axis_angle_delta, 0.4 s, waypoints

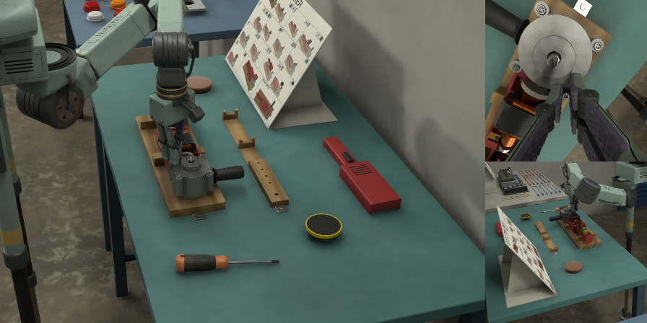R 463 -174 104, 0 0 -100, -87 -50 0, 8. Base. Camera 178 -1494 974, 26 79 -55, 95 -30 3

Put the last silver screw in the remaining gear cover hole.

position: -0.4 -0.1 0.0; rotation: 0.00 0.00 -1.00 45.6; gripper: 0.0
